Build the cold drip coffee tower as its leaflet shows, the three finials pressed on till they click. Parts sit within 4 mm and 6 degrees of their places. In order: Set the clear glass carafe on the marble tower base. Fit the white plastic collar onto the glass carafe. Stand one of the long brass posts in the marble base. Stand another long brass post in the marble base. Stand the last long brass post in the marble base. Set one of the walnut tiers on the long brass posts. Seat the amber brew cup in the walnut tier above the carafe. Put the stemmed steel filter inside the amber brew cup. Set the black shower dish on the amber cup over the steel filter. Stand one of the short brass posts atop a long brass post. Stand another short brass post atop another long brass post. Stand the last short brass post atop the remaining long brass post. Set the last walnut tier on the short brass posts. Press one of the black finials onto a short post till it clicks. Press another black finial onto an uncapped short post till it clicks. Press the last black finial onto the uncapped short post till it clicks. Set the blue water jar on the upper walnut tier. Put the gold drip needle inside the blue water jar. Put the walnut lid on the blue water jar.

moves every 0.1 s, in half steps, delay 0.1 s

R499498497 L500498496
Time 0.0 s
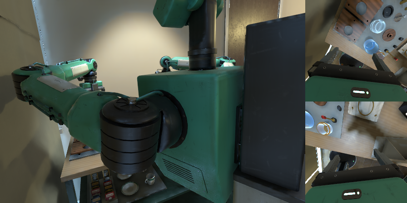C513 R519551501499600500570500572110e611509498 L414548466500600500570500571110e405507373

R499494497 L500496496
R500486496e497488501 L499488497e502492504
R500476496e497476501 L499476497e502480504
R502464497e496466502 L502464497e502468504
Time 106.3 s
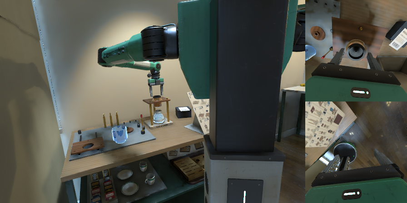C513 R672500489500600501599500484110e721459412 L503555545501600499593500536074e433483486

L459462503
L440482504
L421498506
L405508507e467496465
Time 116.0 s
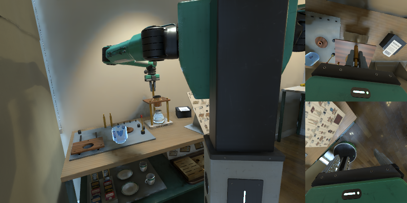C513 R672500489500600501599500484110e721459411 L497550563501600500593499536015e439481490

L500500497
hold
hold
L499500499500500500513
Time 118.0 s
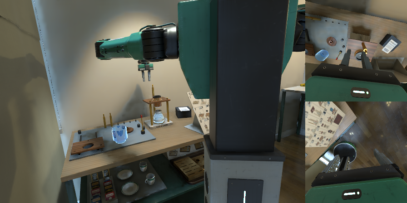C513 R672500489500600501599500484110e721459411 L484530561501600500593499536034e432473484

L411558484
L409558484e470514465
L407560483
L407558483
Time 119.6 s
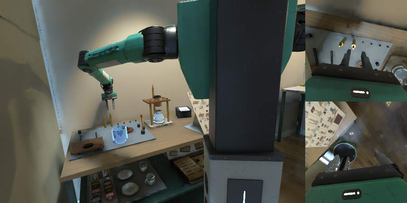C513 R672500489500600501599500484110e721459412 L411579550501600500593499537034e416488463

L489504494
L497498497
hold
hold
hold
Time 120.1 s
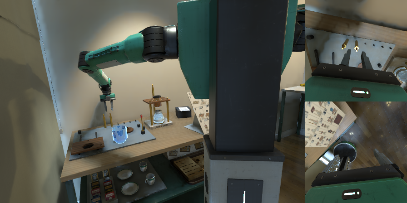C513 R672500489500600501599500484110e721459412 L409580550501600500593499537034e416489463

hold
L503496500
hold
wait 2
L503514497499500501500
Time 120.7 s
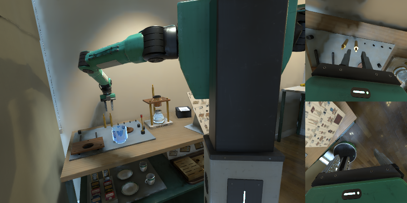C513 R672500489500600501599500484110e721459412 L409580550501600500593499537034e416489463

L503532497
L503546497
L500550497
L500552497
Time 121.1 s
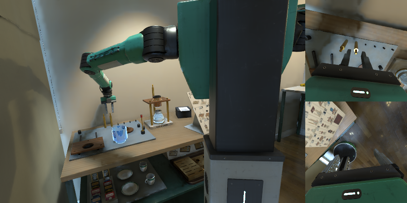C513 R672500489500600501599500484110e721459412 L410586550500600500593500537034e417492465

L502550496e518522522
L501548499e520522525
L501546499
L503536497
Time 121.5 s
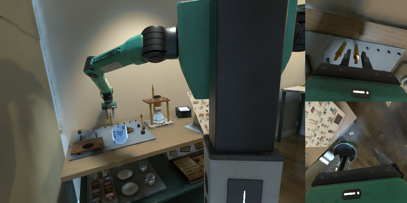C513 R672500489500600501599500484110e721459412 L410598550500600500593500537034e421497469

L501522499
L500508497
hold
L500498497
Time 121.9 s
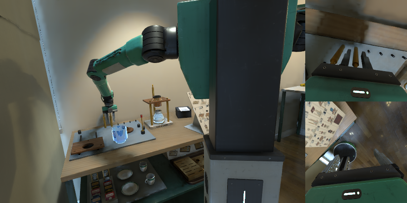C513 R672500489500600501599500484110e721459412 L410604550500600500593500537034e423500471

hold
L501498499500502500466
hold
L500496497500500500500
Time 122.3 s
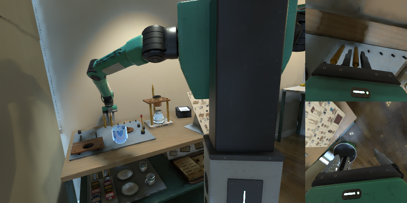C513 R672500489500600501599500483110e721459412 L410604550500600500593500536017e423500471

hold
hold
L501494499
L501484499
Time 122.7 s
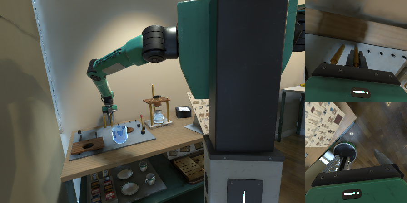C513 R672500489500600501599500483110e721459412 L410604550500600500593500537015e423500471

L501468499
L506452497
L511438498
L527434497
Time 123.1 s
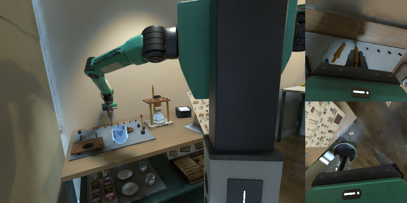C513 R672500489500600501599500484110e721459412 L410597550500600500593500536015e421497469

L550436497
L571440497e489468485
L586440496e492470488
L595438493e495476494
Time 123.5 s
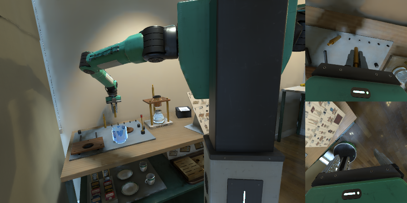C513 R672500489500600501599500483110e721459412 L422583549500600500593500536015e417490464

L597436489e496480496
L597436486e497480497
L597436483500500497500
L597436480
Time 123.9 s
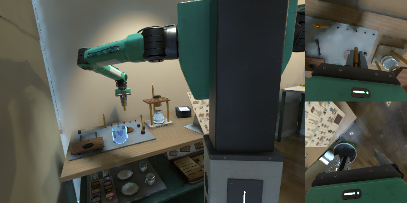C513 R672500489500600501599500483110e721460412 L442570547500600500593500536015e415485462

L595436479
L594436478
L593438476
L584442476e511482520
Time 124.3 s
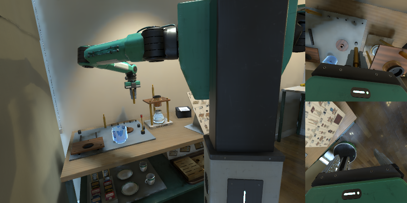C513 R672500489500600501599500484110e721460412 L462557542500600500593500536015e415483463

L571450477
L563458479
L559470478
L557478476
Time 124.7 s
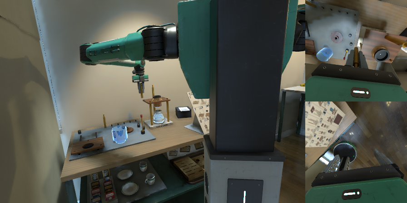C513 R672500489500600501599500483110e721459412 L477547538500600500593500536015e417480466

L557482474
L552486476
L537490484
L520494489
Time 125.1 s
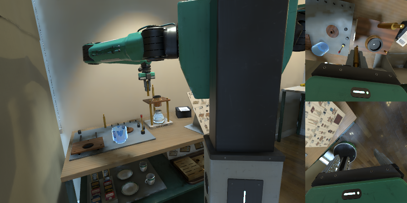C513 R672500489500600501599500483110e721459412 L488544533500600500593500536015e420479470

hold
hold
hold
hold
hold
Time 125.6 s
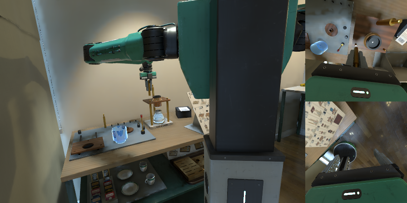C513 R672500489500600501599500484110e721459412 L490543533501600500593500536015e420479471

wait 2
L499512496
L499526496503500500500e501504504
L499532496e501504504
L499528496e503504506
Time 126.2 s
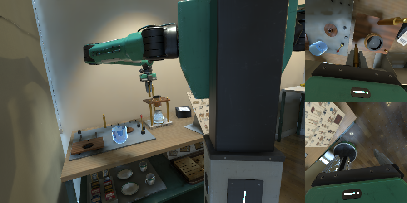C513 R672500489500600501599500484110e721459412 L490547532500600500593499536015e420480471

L499524496
L499520499
L499518499
L500516497
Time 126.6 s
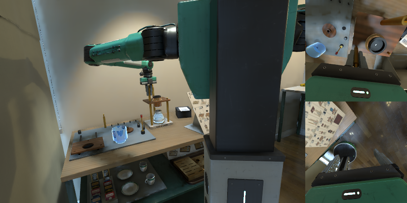C513 R672500489500600501599500483110e721459412 L490553532501600501593499536015e420481471

L500512497
L500510497
hold
hold
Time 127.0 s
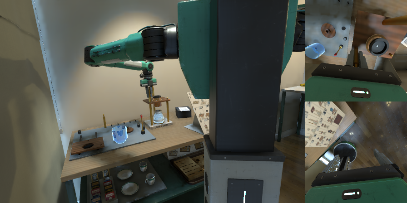C513 R672500489500600501599500484110e721459412 L490555532501600501593499536015e421482471

L499500499500500500513
hold
hold
hold
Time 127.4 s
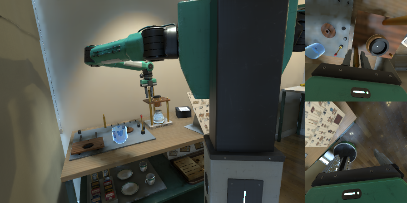C513 R672500489500600501599500483110e721459412 L490556532501600501593499536028e421482471

L500496497
L500478497
L500456497
L500430497
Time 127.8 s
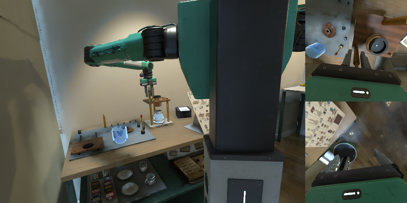C513 R672500489500600501599500484110e721459412 L490553532501600501593499536028e420482471

L499412499
L499412499
L494422500500500500506e503472500
L480440505e499476496
